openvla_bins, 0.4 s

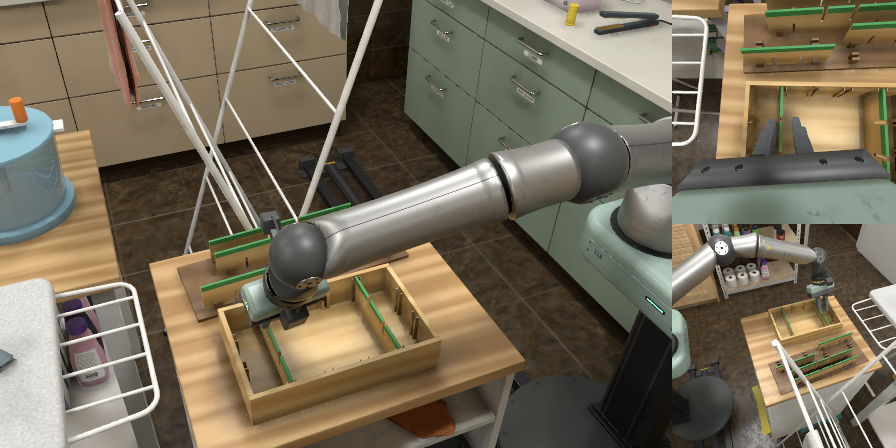R -91 136 956, -23 44 87, 88 -28 37, 22. Camera 787, 0 -79 -61

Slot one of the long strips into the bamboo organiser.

129 99 150 128 84 93 51
